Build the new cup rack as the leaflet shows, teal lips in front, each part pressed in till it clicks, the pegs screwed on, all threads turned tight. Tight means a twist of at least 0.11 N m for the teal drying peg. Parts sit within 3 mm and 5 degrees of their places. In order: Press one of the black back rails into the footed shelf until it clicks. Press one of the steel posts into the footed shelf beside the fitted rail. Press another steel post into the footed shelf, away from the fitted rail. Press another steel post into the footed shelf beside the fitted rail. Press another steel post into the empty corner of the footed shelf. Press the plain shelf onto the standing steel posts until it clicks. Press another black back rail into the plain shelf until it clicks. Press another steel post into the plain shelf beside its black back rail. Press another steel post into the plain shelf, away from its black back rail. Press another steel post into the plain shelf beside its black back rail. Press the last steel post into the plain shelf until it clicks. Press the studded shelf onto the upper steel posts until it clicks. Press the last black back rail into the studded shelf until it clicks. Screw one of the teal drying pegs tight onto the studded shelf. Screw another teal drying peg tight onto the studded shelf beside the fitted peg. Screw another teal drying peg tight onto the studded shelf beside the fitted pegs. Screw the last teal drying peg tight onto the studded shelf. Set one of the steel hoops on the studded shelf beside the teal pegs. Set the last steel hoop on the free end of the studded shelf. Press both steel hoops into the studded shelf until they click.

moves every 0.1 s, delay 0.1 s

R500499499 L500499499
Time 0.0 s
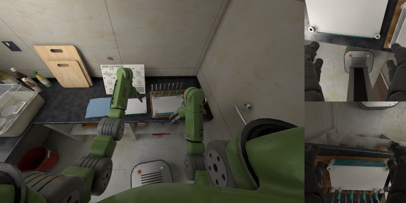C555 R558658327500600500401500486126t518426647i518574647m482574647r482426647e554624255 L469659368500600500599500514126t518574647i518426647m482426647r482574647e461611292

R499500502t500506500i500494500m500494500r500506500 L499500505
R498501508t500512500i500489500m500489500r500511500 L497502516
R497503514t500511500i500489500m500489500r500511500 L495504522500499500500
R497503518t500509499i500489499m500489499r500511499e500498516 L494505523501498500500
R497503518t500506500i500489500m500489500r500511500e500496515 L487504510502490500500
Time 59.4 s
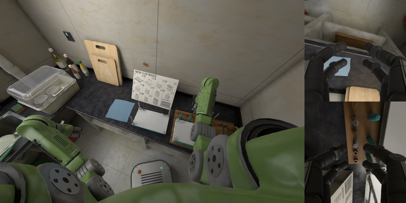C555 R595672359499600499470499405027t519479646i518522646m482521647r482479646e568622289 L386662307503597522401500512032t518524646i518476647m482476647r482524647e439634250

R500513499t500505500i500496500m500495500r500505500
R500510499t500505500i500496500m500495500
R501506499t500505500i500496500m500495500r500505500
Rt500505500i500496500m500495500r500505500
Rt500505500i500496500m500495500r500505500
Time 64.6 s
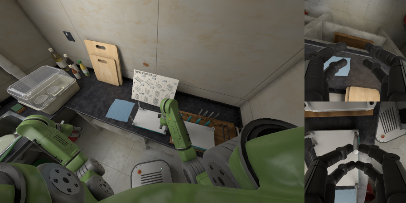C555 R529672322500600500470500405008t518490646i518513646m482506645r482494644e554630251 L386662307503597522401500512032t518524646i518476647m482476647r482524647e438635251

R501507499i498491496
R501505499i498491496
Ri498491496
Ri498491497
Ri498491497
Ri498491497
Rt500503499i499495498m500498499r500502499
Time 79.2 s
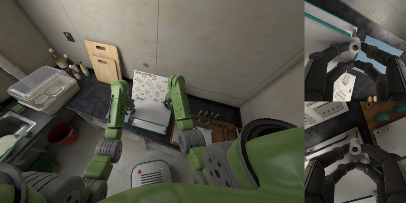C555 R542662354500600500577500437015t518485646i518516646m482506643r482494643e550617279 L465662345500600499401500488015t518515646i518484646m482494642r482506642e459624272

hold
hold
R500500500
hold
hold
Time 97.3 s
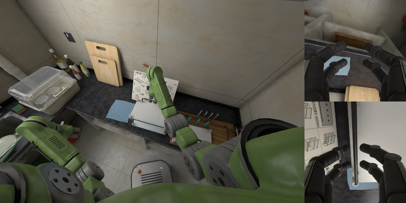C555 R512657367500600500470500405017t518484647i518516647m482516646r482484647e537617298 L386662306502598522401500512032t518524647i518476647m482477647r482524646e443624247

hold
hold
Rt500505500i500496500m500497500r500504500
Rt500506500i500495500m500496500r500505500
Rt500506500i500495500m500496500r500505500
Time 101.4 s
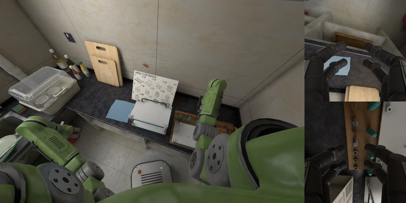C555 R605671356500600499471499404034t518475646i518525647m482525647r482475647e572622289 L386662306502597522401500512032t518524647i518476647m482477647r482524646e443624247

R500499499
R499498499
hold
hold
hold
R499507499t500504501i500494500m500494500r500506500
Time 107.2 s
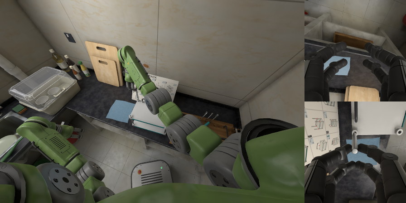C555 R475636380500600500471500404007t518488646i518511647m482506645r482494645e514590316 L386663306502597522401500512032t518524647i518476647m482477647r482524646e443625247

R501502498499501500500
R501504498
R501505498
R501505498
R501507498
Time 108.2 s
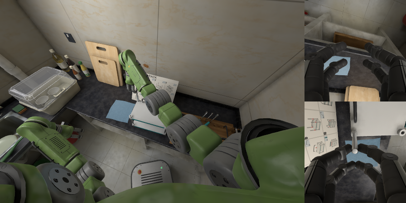C555 R474642380500600498470498405007t518488646i518511647m482506645r482494645e515592316 L386663306502597522401500512032t518524647i518476647m482477647r482524646e443625247

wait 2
Rt500503499i500495498m500498499r500502499
Rt500501500i500499500m500499500r500501500
Rt500499500i500501500m500501500r500499500
Rt500498500i500502500m500502500r500498500
R502500499t500498500i500502500m500502500r500498500
Rt500497500i500503500m500503500r500497500
Ri500503499m500505500r500495500
Ri500503500m500506501r500494501
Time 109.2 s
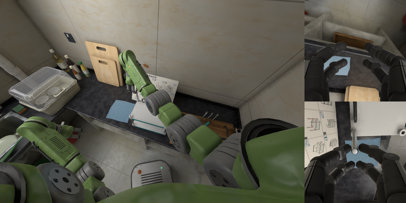C555 R474642380499600498470498405013t518485647i518514647m482509645r482491645e515592316 L386663306502597522401500512032t518524647i518476647m482477647r482524646e443625247

Rm500506502r500494502
Ri500501500
R502495498m500503501r500497501
R502488498
R502484499501500500500
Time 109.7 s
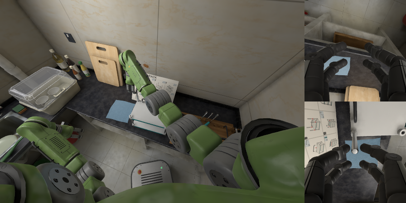C555 R474641380499600499470498405017t518484647i518517647m482516647r482485647e515592315 L386663306502597522401500512032t518524647i518476647m482477647r482524646e443625247

R502484499
R502489499
R502494499
hold
hold
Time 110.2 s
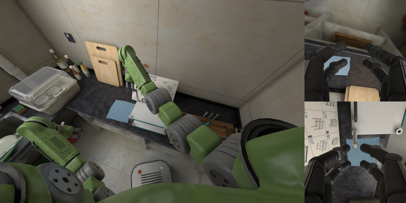C555 R475635380500600499470499405017t518484647i518517646m482517647r482483647e515590316 L386663306502597522401500512032t518524647i518476647m482477647r482524646e443625247

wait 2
Rt500503500i500498500m500497500r500503500
Rt500506500i500495500m500495500r500505500
Rm500495500r500505500
Rt500506500i500495500m500495500r500506500
Rt500506500i500495500m500494500r500506500
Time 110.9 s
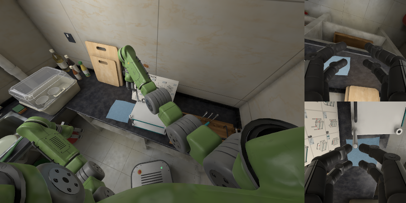C555 R475635380500600499470499405009t518488647i518514647m482513647r482487647e515590316 L386663306502597522401500512032t518524647i518476647m482477647r482524646e443625247

Rt500506500i500495500r500506500
R501501499i500495500m500494500r500506500
R501504498i500495500
R502506498t500505498i500493497m500493497r500507497
R502508498t500511495i500485493m500485492r500515492
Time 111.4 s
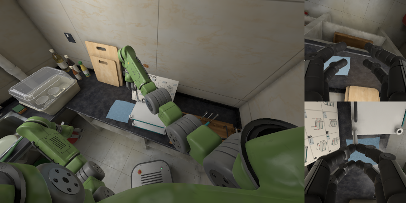C555 R475636380500600499470499405000t518495647i518508647m482507648r482494648e515590316 L386663306502597522401500512032t518524647i518476647m482477647r482524646e443625247

R502510499t500526484i500466477m500465476r500535476
R502513499t500536472i500452458m500453457r500547457
R502515498t500537470i500451455m500452455r500548454
R502515498t500537471m500453456r500547455
hold
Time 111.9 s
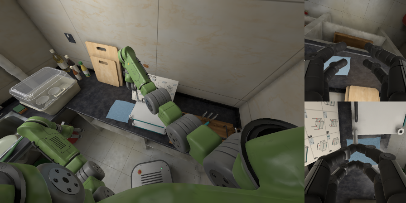C555 R474637381500600500470500405000t518496646i518508647m482505646r482496646e514590317 L386663306502597522401500512032t518524647i518476647m482477647r482524646e443625248

R502515498499500500500
hold
R502512498t500536472i500451457m500454458r500546457
R503499498t500525482i500462472m500465473r500535472
R506486497t500500495i500490492m500493493r500506493
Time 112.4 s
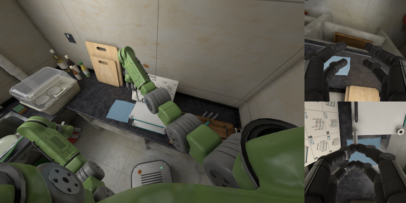C555 R474637381500600500470500405000t518496646i518508647m482505646r482496646e514590317 L386663307502597522401500512032t518524647i518476647m482477647r482524646e443625248

R520484493t500481500i500514499m500517500r500482500
R536491487t500478502i500519501m500520501r500480501
R552503483
R561508482i500510502
R565513483
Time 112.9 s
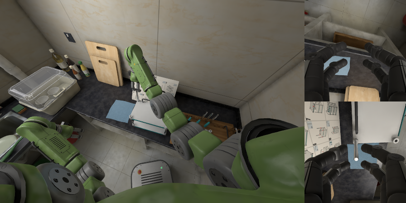C555 R487633376499600500470500405029t518477646i518521646m482521646r482479646e523594311 L386663306503597522401500512032t518524647i518476647m482477647r482524646e444625247

R565515485
R564517486499499499500
R564517486
R564517486
R564518486
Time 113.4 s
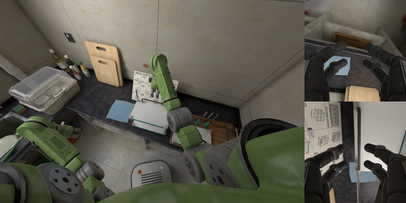C555 R519641368499600500470500405034t518475647i518525647m482525646r482476646e540605298 L386663306503597522401500512032t518524647i518476647m482477647r482524646e443625247

R564519486
R564519487
R564520489
R563520490
R562521490
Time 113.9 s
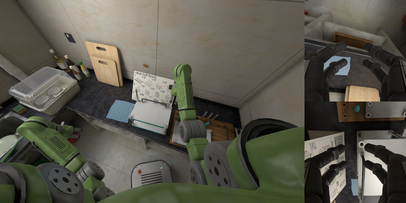C555 R552651362499600500470500404034t518475647i518525647m482525646r482476646e553612289 L386663306502597522401500512032t518524647i518476647m482477647r482524646e442625247

R562521490
R562521491
R562521492
R562520492
R562520492
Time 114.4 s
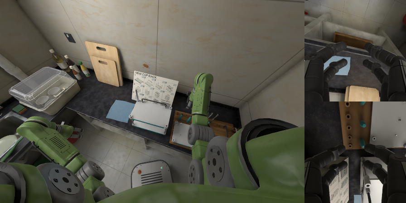C555 R584662357499600499470499404034t518475647i518525647m482525646r482476646e564617285 L386663306502597522401500512032t518524647i518476647m482477647r482524646e442625247

R558519493
R552516494
R541512495
R528507496
R513503497
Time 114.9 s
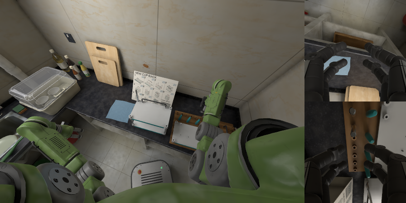C555 R612671353499600499470499404034t518475647i518525647m482525646r482476646e574619287 L386663306502597522401500512032t518524647i518476647m482477647r482524646e442625247

hold
hold
hold
hold
hold
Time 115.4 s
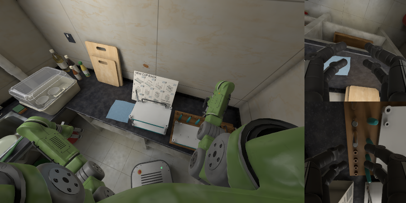C555 R615672353500600499470499404034t518475647i518525647m482525646r482476646e576619288 L386663306502597522401500512032t518524647i518476647m482477647r482524646e442625247

R500500500
R499500500
hold
hold
hold
R499506499t500505500i500495500m500496500r500504500
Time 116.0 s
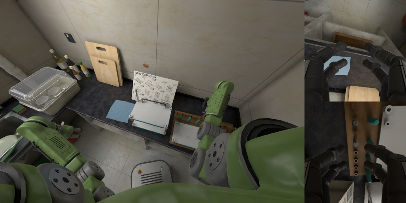C555 R615672353500600499470499404034t518475647i518525647m482525646r482476646e575619288 L386663306502597522401500512032t518524647i518476647m482477647r482524646e442625247

R499512499
R499515499t500505500i500495500m500496500r500504500
R499514499t500505500i500495500m500496500r500504500
R500512499t500505500i500495500m500496500r500504500
R500509499t500505500i500495500m500496500r500504500
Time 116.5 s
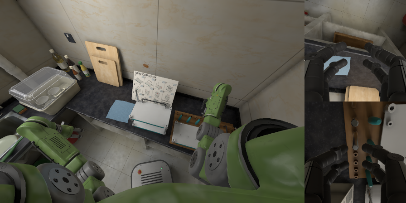C555 R615678353500600499470499405023t518481647i518519647m482521646r482480646e575621287 L386663306502597522401500512032t518524647i518476647m482477647r482524646e442625247

R500505499t500505500i500495500m500496500r500504500
Rt500505500i500495500m500496500r500504500
Rt500505500i500495500m500496500r500504500
Ri500496500m500496500r500504500
Rt500500499i500500499m500496500r500504500
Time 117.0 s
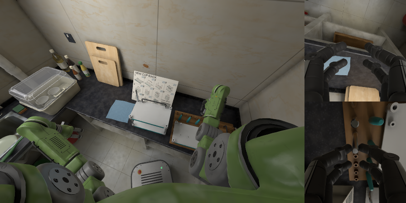C555 R615681353500600499470499404010t518488647i518513647m482515646r482486646e575622287 L386663306502597522401500512032t518524647i518476647m482477647r482524646e442625247

Rt500499499i500500499m500496500r500504500
Rt500506498i500492497m500496498r500504498
Rt500510497i500486495m500492496r500509496
Rt500513495i500482493m500488494r500512494
Rm500491496r500509496
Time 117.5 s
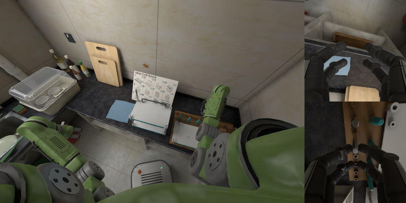C555 R615681353500600499470499404008t518489647i518512647m482509645r482492645e575622287 L386663306502597522401500512032t518524647i518476647m482477647r482524646e442625247

hold
hold
R500495499t500510496i500485494m500494498r500506498
R500489499i500486494m500495498r500505498
R500484499t500509496m500496498r500504498
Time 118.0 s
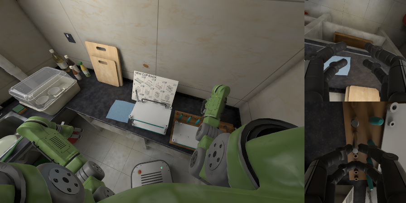C555 R615680353500600500470500404007t518489647i518512647m482506644r482494644e575622287 L386663306502597522401500512032t518524647i518476647m482477647r482524646e442625247

R498480500i500487495m500496498
R488472505
R476466510t500508497m500497499r500503499
R463463515i500488495
R454463518
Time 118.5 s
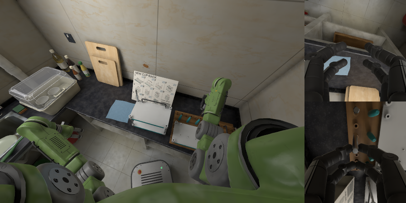C555 R608666356500600500470500404007t518489647i518512647m482507644r482494644e573618289 L386663306502597522401500512032t518524647i518476647m482477647r482524646e442625247

R448464519
R446465519
R445467517
R444468516
R443469514
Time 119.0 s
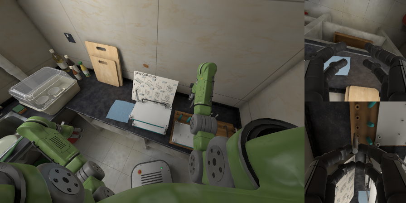C555 R581648367501600500470500405007t518489647i518512647m482507644r482494644e565609294 L386663306502598522401500512032t518524647i518476647m482477647r482524646e442625247

R442470512
R441472510
R440473507
R440474504
R440476501
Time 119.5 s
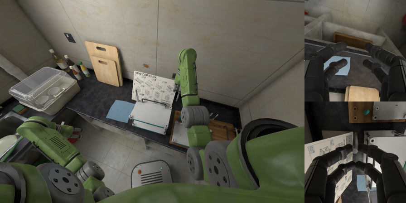C555 R550634373501600499470500405007t518489647i518512647m482507644r482494644e553599300 L386663306502598522401500512032t518524647i518476647m482477647r482524646e443625247

R439478497
R438480493
R437484487
R438488482
R440492477
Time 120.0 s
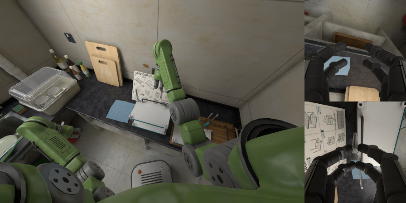C555 R517624370501600500470500404007t518489647i518512647m482507644r482494644e540590302 L386663306502598522401500512032t518524647i518476647m482477647r482524646e443625247

R441497473e476487487 Le499501501
R443503469
R445508466
R448515465
R449517466
